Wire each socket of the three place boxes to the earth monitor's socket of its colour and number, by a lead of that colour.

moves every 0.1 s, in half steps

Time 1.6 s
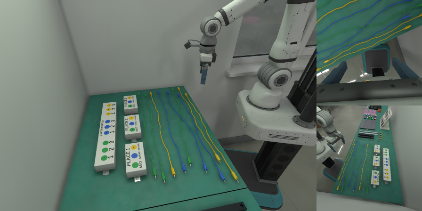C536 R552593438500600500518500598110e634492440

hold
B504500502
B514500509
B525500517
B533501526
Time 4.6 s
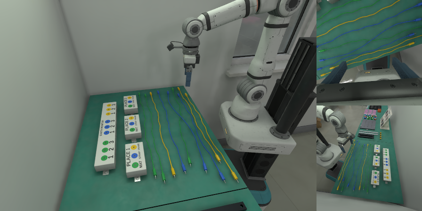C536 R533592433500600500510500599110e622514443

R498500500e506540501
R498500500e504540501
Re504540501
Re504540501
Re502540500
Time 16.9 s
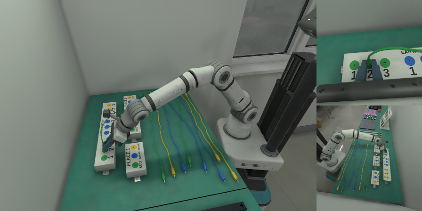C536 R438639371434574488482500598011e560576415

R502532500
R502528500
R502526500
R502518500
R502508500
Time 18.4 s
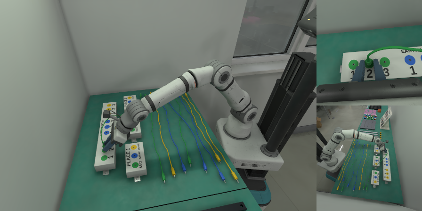C536 R439639372434575489482499598020e560576415

R530458505502498499500
R545432509505494495500
R552412515513488491500
R548404520520484486500
R542408531523480483500
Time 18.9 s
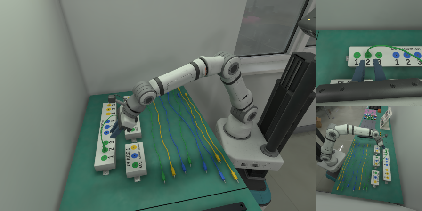C536 R450620375440579491474492596020e569568419

R538412545523480481500
R532428568526480480500
R526454587525480482500
R515476603525480482500
R512488610525480482500
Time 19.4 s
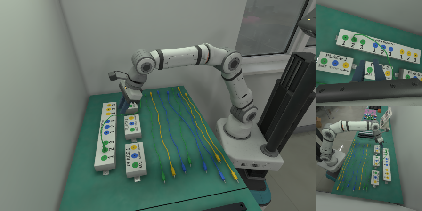C536 R458604394456590500454477586020e570566425

R510496610525480482500
R512498610525480482500
R510498610525480482500
R510500610525480482500
R510502610525480482500
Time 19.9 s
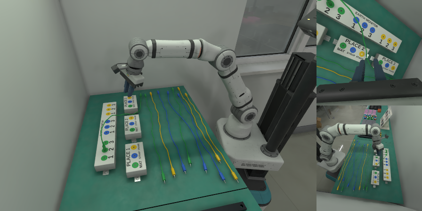C536 R461603424471595514434469568020e568566433

R510502608525480482500
R508504607525480482500
R508506607525480482500
R508510607525478482500
R510514608525480482500
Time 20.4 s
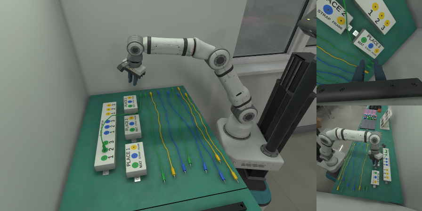C536 R464605454483593531417469546020e565567440

R511520606525480484500
R509526603525480484500
R509536597525480482500
R506550590525480482500
R507564580523478481500
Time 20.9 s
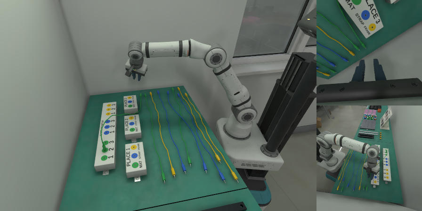C536 R466614481491586549405477522020e564568446

R506576567523478483500
R504588550525480484500
R504596534525480484500
R503592519525478482500
R502576509525478482500
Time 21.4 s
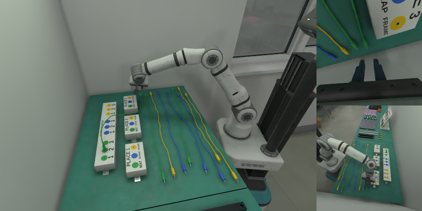C536 R467638494493575566400492499020e560571448

R500556502520482484500
R500534500515488489500
R500518500508492494500
hold
hold
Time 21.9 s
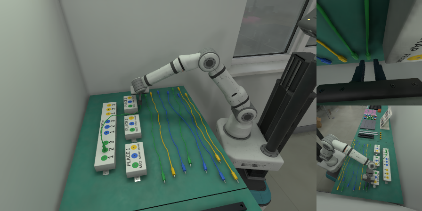C536 R467647495492567574401502488020e557573446

hold
R501508502501502502500
R503516503
R501518502
R502514500
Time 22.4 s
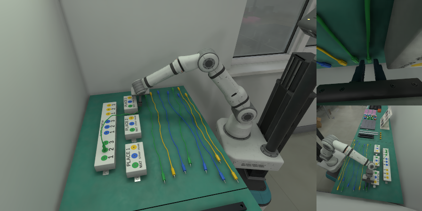C536 R467649495492566574401501489020e557573446

R500510500
R500506500
hold
hold
R500500500500500500480
hold
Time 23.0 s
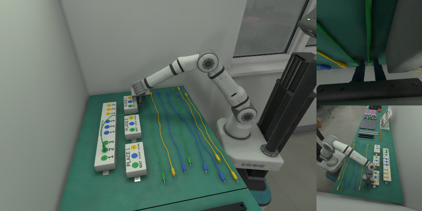C536 R467651495492566574401501488020e556574446

hold
hold
hold
hold
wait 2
R500488498
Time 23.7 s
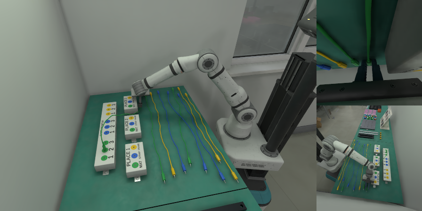C536 R467651495492566574401501488012e556574446

R501472496498500501500
R499450487495504505500
R498432477490510508500
R495426462484516513500
R493430453478520515500
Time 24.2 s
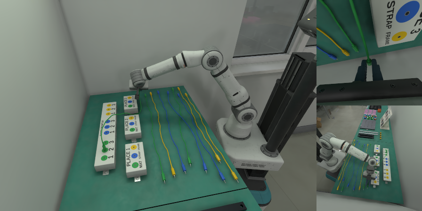C536 R467635488493573568400492498012e560571445

R493440445475522518500
R495448437474522520500
R495456431475522518500
R495460431475522518500
R495468429475522518500
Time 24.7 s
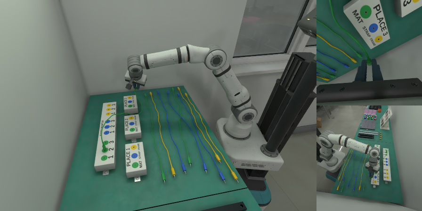C536 R465622470490586551405477522012e563569442

R496472427474522520500
R494478424472522520500
R496480427473522518500
R496484425475522518500
R498486425475522518500
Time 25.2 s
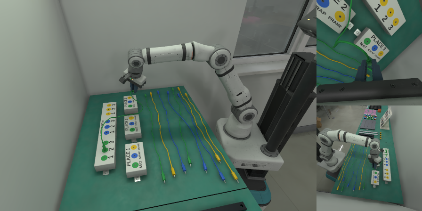C536 R464617450483593532418469547012e566567439

R498488425472522520500
R498490427472522520500
R498494427475522518500
R500496426475522518500
R500498426474522520500
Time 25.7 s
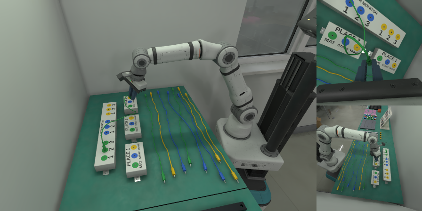C536 R463615430470594513436470571012e571563436

R500498426474522520500
R500504426473520518500
R502508428473520518500
R503514431474522520500
R503520431474522520500
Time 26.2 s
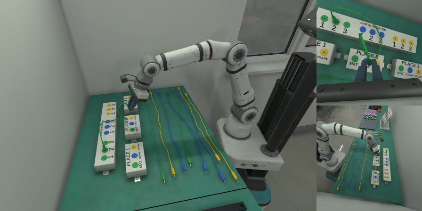C536 R463618410454589499458479588012e579560433

R502536441475522518500
R503550455473522518500
R506552477472520520500
R505546495475520518500
R505532503482516516500
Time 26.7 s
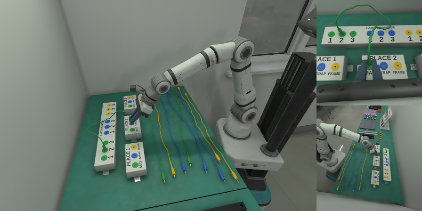C536 R464630402438578490479496598012e585557432

R501520502487510509500
R501508502495506505500
hold
R500500500500500500500
hold
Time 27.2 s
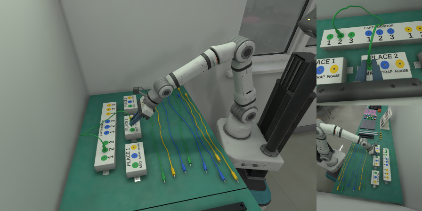C536 R464632402435575489483499598012e586557433

hold
hold
R502508499
R502518499
R500524500
R500526500
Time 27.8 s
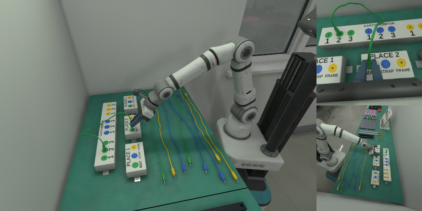C536 R464635402435575489482499598012e585557432

R502526500
R502526500
R500530500
R500530500
R500530500
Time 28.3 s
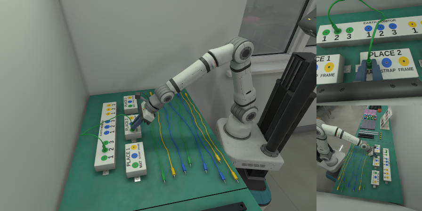C536 R465639402433574489482499598012e584558432

R500522500
R500514500
R500506500
R500500500
R500496500
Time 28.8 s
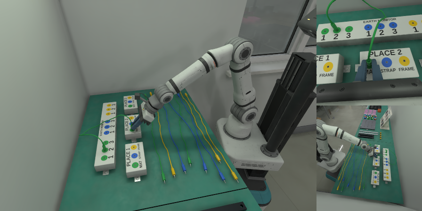C536 R465640402434575489482499598012e584558432

hold
hold
R500494500500500500510
R500496500500500500508
hold
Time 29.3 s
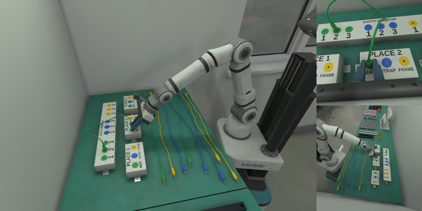C536 R464639402435575489482499598020e584558432

hold
R504494501
R512484501
R526466504502498499500
R539444508505494495500
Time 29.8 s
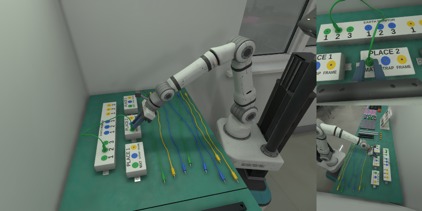C536 R467635403436576489482498598020e587556433

R545428511513488491500
R542422513520484486500
R537420516523480483500
R534418521525478482500
R526426535525478482500
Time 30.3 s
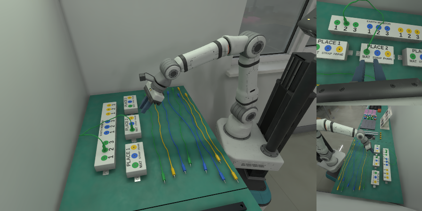C536 R479614407447585494465485593020e597553436

R519438554525480484500
R511456573525480484500
R502476583525478482500
R494492589525478482500
R493496593525480482500
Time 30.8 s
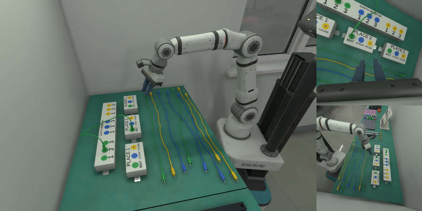C536 R481604426462592505444473578020e594554438

R494498591525480484500
R492500591525480484500
R494502591525480484500
R494502591525478482500
R492506591525478482500
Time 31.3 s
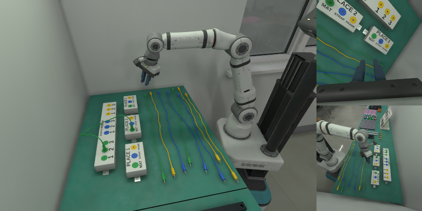C536 R480604451475595520425468558020e586556442

R492510591527480484500
R494514589527480484500
R493518587525478484500
R492528582525478484500
R495536579525478484500
